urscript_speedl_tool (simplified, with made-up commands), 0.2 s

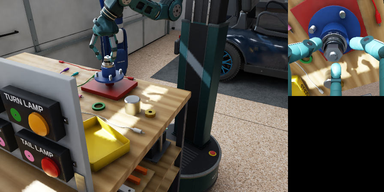R -149 320 913, 0 100 0, 100 0 8, 49, tips 0 -33 152, 29 17 152, -28 16 152. Base. Camera 1308, 0 49 87, 100 0 0

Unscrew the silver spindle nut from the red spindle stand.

speedl(in_tool([-0.020, 0.034, -0.004, 0.00, 0.00, 0.00]), a=5)
rq_move(170)
set_thumb([0.000, 0.000, 0.000])
set_index([0.000, 0.000, 0.000])
set_middle([0.000, 0.000, 0.000])
set_base([0.000, 0.000, 0.00])
